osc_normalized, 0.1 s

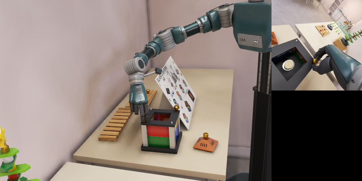R 666 -61 162, 0 0 -100, 46 89 0, 21, tips 15 29 124, 24 65 125, 6 65 126, -10 41 66, -22 39 60. Base. Camera 1222 891 714, -45 -81 -36, -85 51 -9

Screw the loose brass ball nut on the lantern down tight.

[0.003, -0.001, -0.001, 0.001, -0.012, 0.258, 0.89, 0.001, -0.016, 0.001, -0.006, 0.021, 0.001, 0.000, -0.011, 0.001, 0.000, 0.000, 0.000, 0.000, 0.000, 0.000, 0.000, 0.000, 0.000]
